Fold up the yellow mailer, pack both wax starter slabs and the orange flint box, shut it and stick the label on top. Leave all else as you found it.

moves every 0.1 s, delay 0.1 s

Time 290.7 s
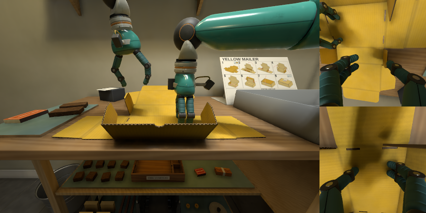C516 R518536331500600507501507400065t500459646i512540646m488540646e586477296 L477506348514598515401512508064t500541646i512460647m488460647e417432288 E500517

L503504489501530506500
L504505487501535507500e501500500
L503506485501540508500e502500501
L505506484501543508500e502501501
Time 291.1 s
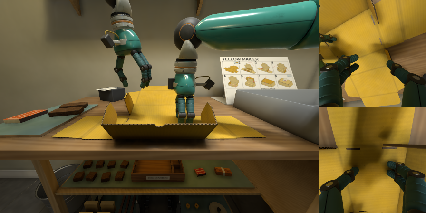C516 R518536331499600507501507400065t500459646i512540647m488540647e586477296 L478508343510599511413504549064t500541646i512460647m488460647e417433289 E500517

Rm500506501 L504506484501544509500
L504506484501543509500
L504505486501538507500
L503506489501531506500
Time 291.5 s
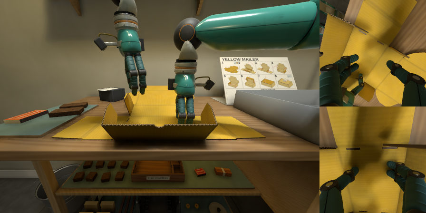C516 R518536331499600507502507400064t500459646i512540647m488540647e586477296 L480510335504600508460494591064t500541646i512460647m488460647e418434289 E500517

L502516492501523505500
L502529494500516503500
L501540498500509501500
Ri500507501 L500543501
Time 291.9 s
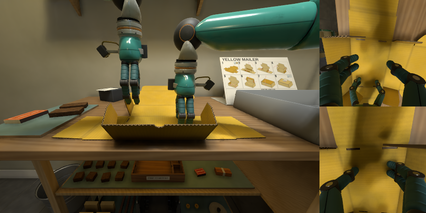C516 R518536331499600507502507400064t500459646i512540647m488540647e586477296 L481517331500600509497491600064t500541646i512460647m488460647e419437291 E500517

L500537501e504515506
R501512498 L500528501
R501500498 L500521502
R501485498m500506500 L500518501
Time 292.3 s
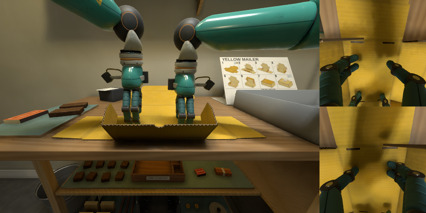C516 R518536331500600507501507400065t500459646i512540647m488540647e586477296 L481534331500600509499491600064t500541646i512460647m488460647e421446294 E500517

R500465499 L500515500
R500450500t500504500i500499499m500498499 L500514499
R501448500500502501500t500510500i500491499m500490500 L500515500
R505452502499505502500t500505500i500490499m500489500
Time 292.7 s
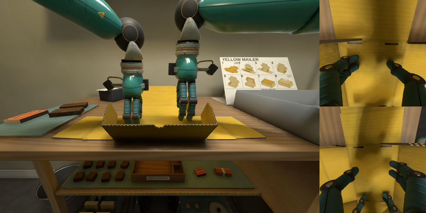C516 R518523330500600509501509400069t500460646i512546648m488545647e587471296 L481537331500600509499491600063t500541646i512461646m488461645e421447295 E500517

R513464506497513506500t500505500i500489500m500488500 Li500498502m500498502
R521477510496522510500i500499500m500499500
R530486512495530514500t500507499i500498500m500498500e533498485 Li500498502
R535489514494536517500t500502500i500495500m500496500e539501480 Lm500498503
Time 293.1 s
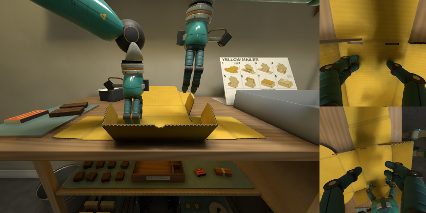C516 R523506332493599507481505402051t500467646i512536647m488534647e592464294 L481537331500600507500493600062t500541646i512461645m488461645e422448295 E500517

R539489515493540519500t500503499i500496499m500496499e541503476 Li500497503m500497503
R540490516492542521500t500499500i500497500m500497500e540505473
R539492518493543522500i500497500e539506470
R536498523493541523500m500499500e534509470 Li500496502
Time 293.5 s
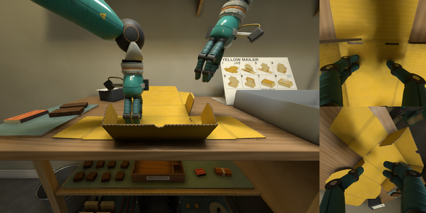C516 R538501338470595508432484429044t500470645i512532646m488531647e609465285 L481537331500600507500493600062t500541646i512461646m488461646e422447295 E500517

R523514534496534527500e524521477 Lm500496502
R511529546500527531500e513534485
R504540551502523532500
R501540551504522531500 Li500495502
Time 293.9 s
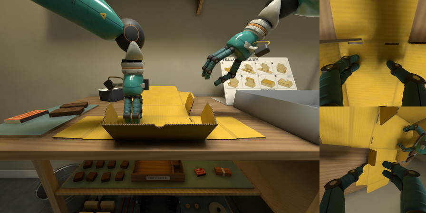C516 R548505352443578525419449472044t500469645i512530647m488530647e620474275 L481536331500600507500493600062t500541646i512461647m488461647e422447295 E500517

R500538546504519527500 Lm500495502
R499532539504516523500
R498524529503512517500
R498518519502508511500 Li500495502
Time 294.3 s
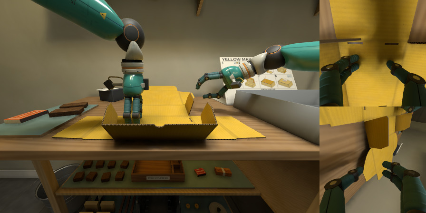C516 R548521373426547549443419491044t500469645i512530647m488530647e614497274 L481536331500600507500493600063t500541646i512461647m488461647e422447295 E500517

R499510511502504506500 Li500495501
hold
Lm500495501
Li500494501
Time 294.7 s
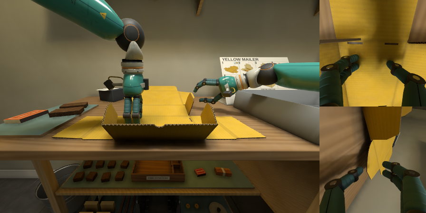C516 R548523376426540553449415492044t500469645i512530647m488530647e612500274 L481536331500600507500493600063t500541646i512460647m488460647e422447295 E500517

hold
hold
R500502501
hold
Lm500495502
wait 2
R495511504499501500500
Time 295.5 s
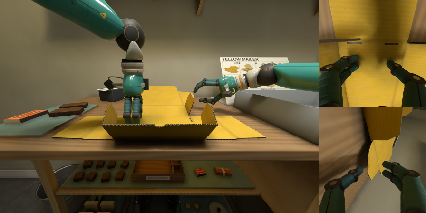C516 R548524376426540553448415492044t500469645i512530647m488530647e612500274 L481536331500600507500493600064t500541646i512460646m488460646e422447295 E500517

R490519507498501500500
R482517511498501501500
R477509514e482500514
R473503515
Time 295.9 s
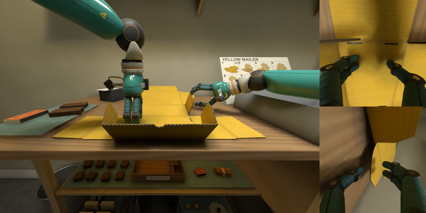C516 R542530379426541553449414495044t500469645i512530647m488530647e608503276 L481536331500600507500493600064t500541646i512460646m488460646e421447295 E500517

R473499516
R475499514
R480497511500500499500
R489495504503497498500t500504499i500497499m500497499
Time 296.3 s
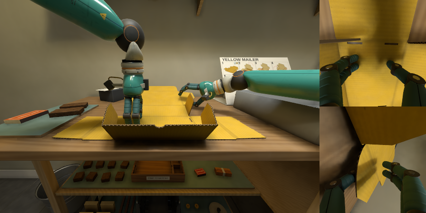C516 R531529385426541553449414495044t500469645i512530647m488530647e599502283 L481536331500600507500493600064t500541646i512460646m488460646e422447295 E500517

R497491497507494496500t500502500i500498500m500498500
R501486492510490494500t500504499i500496499m500497499
R501483489513487493500t500509498i500492499m500493499
R501481487515485492500t500519494i500485496m500485496
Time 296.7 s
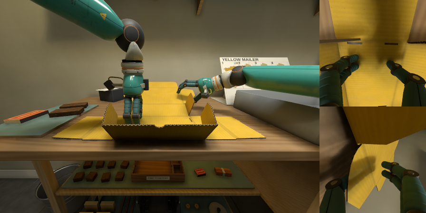C516 R529523382422539549444421475035t500474644i512526646m488526646e599501283 L481536331500600507500493600064t500541646i512460646m488460646e422447295 E500517

R501482487515485492500t500527489i500479493m500479493
R502484487515485492500t500520492i500485495m500484495
R502487486515486492500t500486506i500509504m500508504
R503489485516486493500t500481508i500514506m500512506
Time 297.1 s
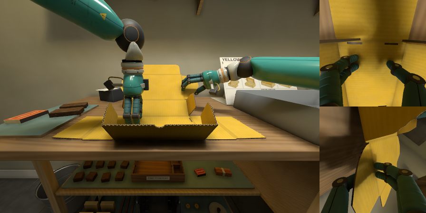C516 R530516376418539541444435449004t500491639i512510642m488513642e601500282 L481536331500600507500493600064t500541646i512460646m488460646e422447295 E500517

R503489484516486493500t500490505i500508504m500508504e509496496
R503489484516486493500t500510497i500493498m500494498
R503490483516486493500t500525490i500482494m500483494
R503492482516486493500t500528487i500479492m500479492
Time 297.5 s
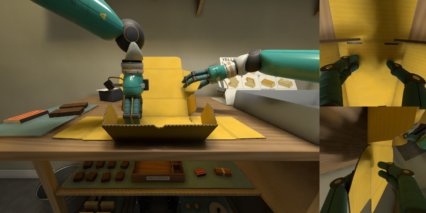C516 R531511369414539533451456425017t500483644i512516645m488517645e605499280 L481537331500600507500493600064t500541646i512460646m488460646e422448295 E500517

R503493482516487494500t500516492i500488495m500488495
R503494486513490495500t500488505i500509504m500508504
R503496489510492496500t500492505i500506504m500506504
R503497490508493497500t500503500i500499501m500499501
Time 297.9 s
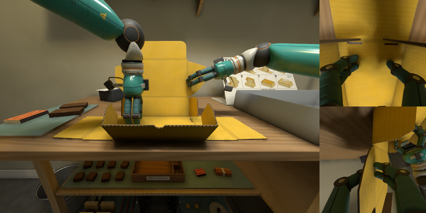C516 R532508361412540526463478410007t500488643i512511644m488512645e608499278 L481537331501600507500493600064t500541646i512460646m488460646e422448295 E500517

R502499490508493498500t500518492i500488495m500488495
R503498488510491497500t500520490i500486494m500486494
R504498486511490496500t500513494i500491497m500491497
R504498488510492497500t500508497i500494499m500495499
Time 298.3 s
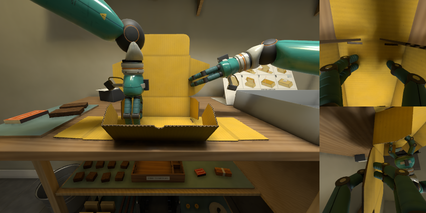C516 R533507355411540520475495403000t500492642i512508644m488508643e610500275 L482537331501600507500493600065t500541646i512459646m488459646e422448295 E500517

R503498491508493498500t500510496i500492497m500494498
R502499495t500519489i500484492m500487494
Rt500523486i500481490m500484492 Lm500497502
Rt500524485i500479489m500483492 Lm500498502
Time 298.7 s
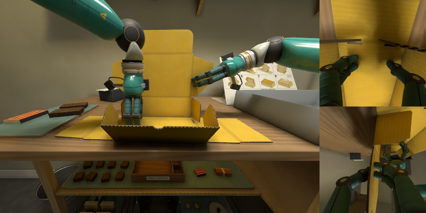C516 R534506352410541518481502402000t500493643i512508645m488507644e611500274 L482537331501600506500494600065t500541646i512459646m488458647e422448295 E500517

Rt500524485i500479489 Li500496502
hold
Rm500483491 Lm500499502
hold
Li500496501m500499501
Lm500500501
Li500497501
hold
R500502499502500500500e504499498
R500504497504500500500 Lm500501501
R500507496504500499500
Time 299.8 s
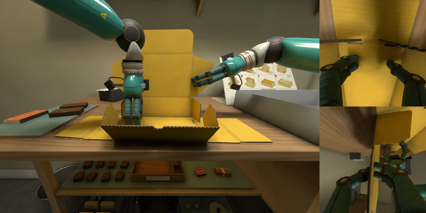C516 R534506352410540518481503402000t500493643i512508645m488507644e612500274 L482536331501600506500494600065t500541646i512459647m488459647e422447295 E500517

R500508497503500499500 L498512500
R500509498 L497502499
R500509500500500499500 L497487499
L497468498m500500501
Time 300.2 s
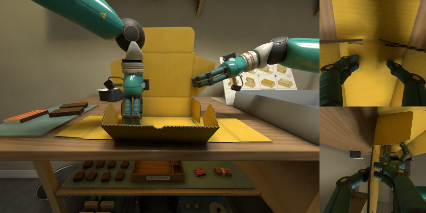C516 R534506351410539520481508402000t500493643i512508644m488507644e613501272 L481536330500600507500493600063t500541646i512460647m488460647e421447295 E500517

R500508499 L498452496i500501500m500501500
L496450495500499500500i500503499e491471487
R501508499 L493452494499496499500t500503500i500500499m500497499
R504509499499500502500 L485465489496489495500
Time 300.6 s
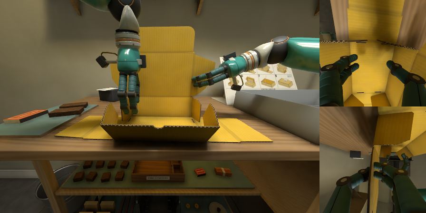C516 R534506351410539521481509402000t500493643i512508644m488507644e614501272 L480519329500600509498491600065t500541646i512458648m488460647e418437290 E500517

R508510499499500506500 L475480484492481491500
R511510499499500508500 L465491479489474488500
R512511499499500509500 L458495476488468485500
R512511499500500508500 L453497472487464483500
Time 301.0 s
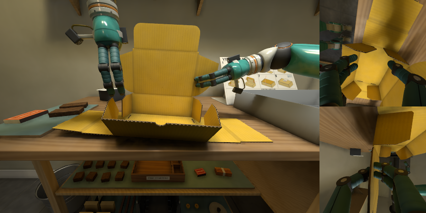C516 R537507350407530520481507402000t500493643i512508644m488507644e613506269 L468507320514599499466505594069t500544646i512457647m488457647e396434277 E500517

R509510499500500506500 L451498470485463482500
R505510499499500504500 L454498472486466483500
L460500475488470485500
L469505481490476489500
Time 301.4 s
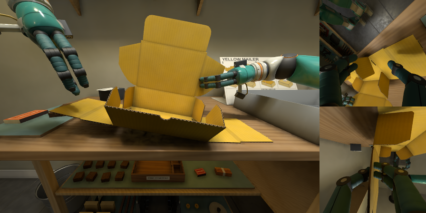C516 R540507350404521521480506402000t500493643i512508644m488507644e613509267 L451506309538592495432532566069t500544646i512457647m488457647e378439259 E500517

R501508500 L475512486492482492500
L484525494496490495500
Ri500478488m500484492 L492536500498496498500e498505500
L496537503
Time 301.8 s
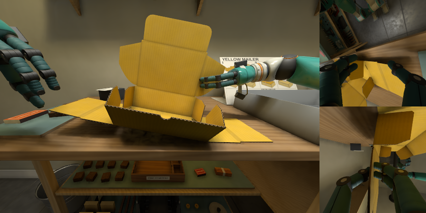C516 R540507350404521521480505402000t500493643i512508644m488507644e613509267 L440511303551586499422547541069t500544646i512457647m488457647e369443244 E500517

L497529503500500500500
L498517502
L499506501
hold
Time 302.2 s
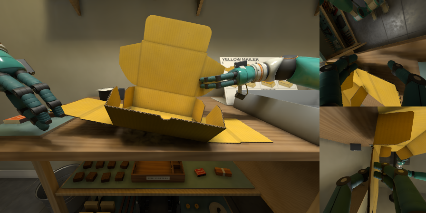C516 R540507350404521521480505402000t500493643i512508644m488507644e612509267 L439523304552586498422548540069t500544646i512457647m488457647e370445247 E500517

hold
L501500509
L502500518
L502501522
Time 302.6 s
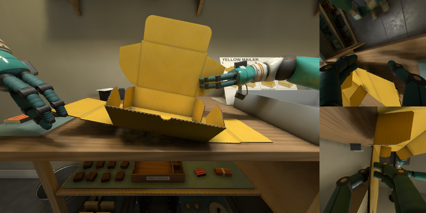C516 R540507350404521521480505402000t500493643i512508644m488507644e612509267 L439523306551586498422548540069t500544646i512457647m488457647e370445248 E500517

L502501523
L502500522
R500508499499500498500 L502500519t500505500i500496500m500496500
R495507499499500495500 L503497511501502500500t500508500i500493500m500493500
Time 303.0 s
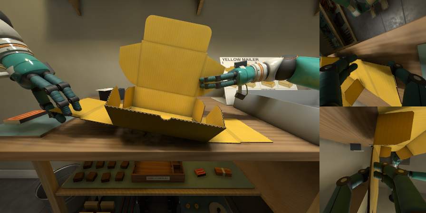C516 R540507350404521521480505402000t500493643i512508644m488507644e612509267 L439524315551586498422548540070t500544646i512457647m488457647e374446256 E500517

R491506499499500492500 L505494503502503500500
R488505499499500490500 L506492499503504501500
R487505500499500489500 L506492497503504501500
R487506500498500489500e502485509 L506492498502504501500
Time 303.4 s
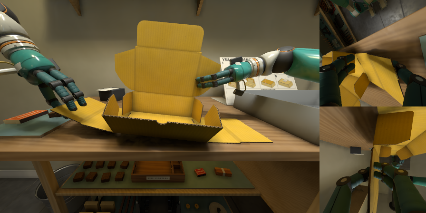C516 R537507350407531521481507402000t500493643i512508644m488507644e613506269 L441521317551586498423546545084t500551646i512451647m488450647e375446258 E500517

R489506500498500490500 L506492498502504501500t500503500i500496500m500496500e502492499
R493507499499500493500 L510490497504506501500t500507500i500493500m500494500e503493501
R497507499 L514487497505508501500t500507500e503495502
L516487497505510502500t500505500e504495504
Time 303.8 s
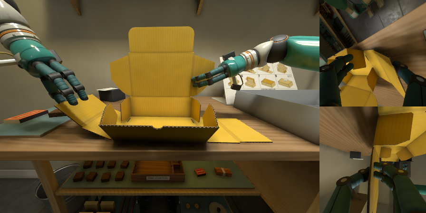C516 R533506350411541521481509402000t500493643i512508644m488507644e614500272 L445517315549587499427542553094t500557646i512446647m488446647e376443258 E500517

L517487496505511502500t500504500i500498500m500497500e506493506
L517490496506512502500t500508499i500494500m500493500
L517494496507513501500
L516499495508514501500t500506499
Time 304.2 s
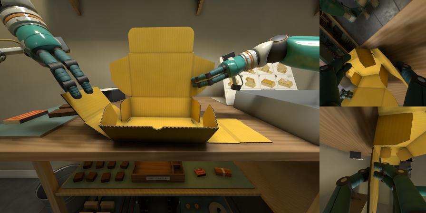C516 R533507350411541521481509402000t500493643i512508644m488507644e614500272 L452512314546589498436535568107t500565645i512441647m488441647e378441260 E500517

L515502495508516502500t500504499i500497499m500497499
L514505495509517502500t500505499i500496499m500496499
L512508495509517502500m500497500
L510511495510515501500t500502500i500498500
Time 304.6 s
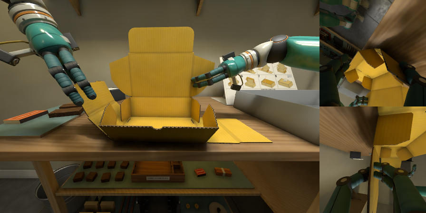C516 R533507350411541521481509402000t500493643i512508644m488507644e614500272 L459513311544590499453524585118t500571644i512437646m488436646e380441263 E500517

L509513497512514501500t500495502i500501500m500501500
L508515498513513501500t500489503i500504501m500505501
L509516498513511501500t500485503i500507501m500507501
L510517499514504500500t500486503i500508502m500508502
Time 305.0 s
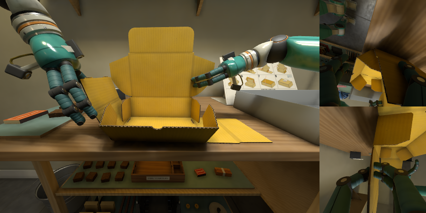C516 R533507350411541521481509402000t500493643i512508644m488507644e614500272 L462519310542590507471506596112t500567645i512438647m488438647e380442264 E500517

Ri500477487m500485493 L512516501516497499500t500493501i500504501m500503501e502500502
L512513502515494499500t500494501i500503501m500503501e503499504
L511508503512494499500t500497500
L508502504507494500500t500495500i500503500m500504500
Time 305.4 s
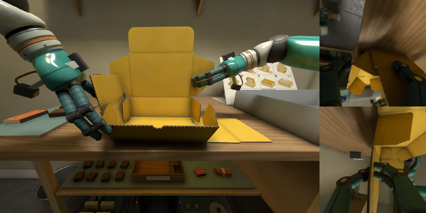C516 R533506350411541521481509402000t500493643i512508644m488507644e614500272 L468525311542586529467485593096t500556647i512444648m488443648e381443266 E500517

L505496505502495502500t500495500i500504500m500505500
L504493506500495503500t500495500i500504500m500505500
L504491507500495503500t500495500i500504500m500505500
L504491506502494504500i500504499m500505499
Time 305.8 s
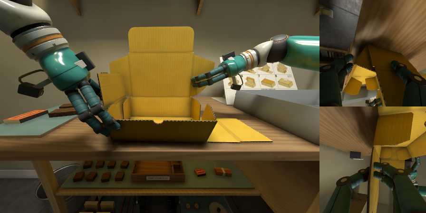C516 R533506350411541521481509402000t500493643i512508644m488507644e614500272 L470522313536587533461482590086t500551647i512448648m488447648e384442269 E500517

L504491505504494505500t500496499i500504499m500505499
L504491504506493507500t500495499i500504499m500506499
L505491504509493508500t500494499i500505500m500506500
L507492504509498511500t500494500i500506500m500507500e525490517
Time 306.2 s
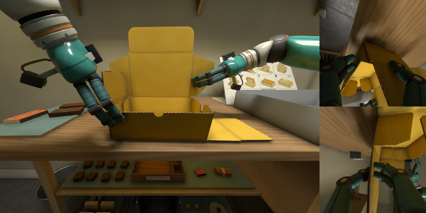C516 R533506350411541521481509402000t500493643i512508644m488507644e614500272 L471519314524587543455470584077t500546646i512453647m488452647e390440274 E500517

L510493504506502515500t500494500i500506500m500507500e531485520
L511494504504505517500t500495499i500505499m500507499e537485520
L513496504503507517500t500494499i500505499m500508499e537488519
L515500506497508514500e531490515
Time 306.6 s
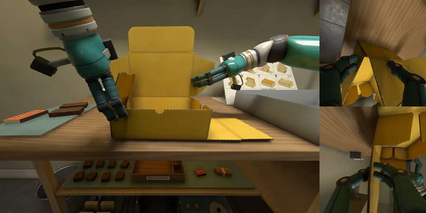C516 R534507351411541521481509402000t500493643i512507644m488507644e614500272 L474517315507588548468456584067t500542645i512460646m488455646e403434282 E500517

L516503507490509510500t500498500i500501500m500505500e525493511
R497507499499499499500 L516507507486509507500t500501500i500499500m500504500
L516507508485509505500t500502500m500503500
L512511507483506504500t500502500i500499500m500502500
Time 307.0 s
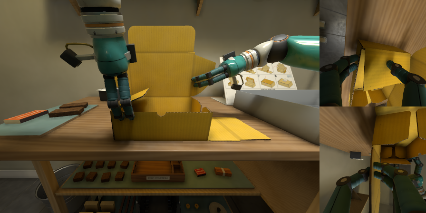C516 R534506351411541521481509402000t500493643i512507644m488507644e614500272 L480519317502594535482466592067t500541645i512459646m488456646e411432286 E500517

L508513506481503502500t500502500i500499500
L504512505483501501500
L502511504486500500500
L500508502491500500500
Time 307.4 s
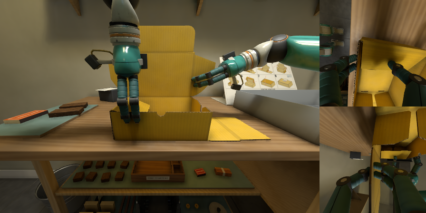C516 R534506351411541521481509402000t500493643i512507644m488507644e614500272 L483523319500600510486490599070t500544645i512458646m488456646e417438290 E500517

Li500499500m500501500
hold
Lt500500501
hold
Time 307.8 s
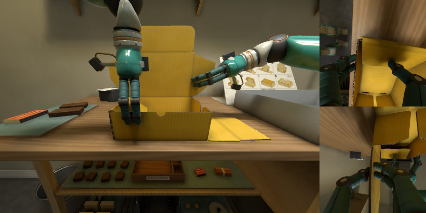C516 R534506351411541520482509402000t500493643i512507644m488507644e614500272 L483524319500600507486493599071t500544645i512457646m488455646e417439291 E500517

L497503500498503500500t500501500i500499500
L495504500498509501500t500504500i500496501m500498501
L492504498496516501500t500507500i500493501m500495501
L490505497495522501500t500504500i500499500m500500501
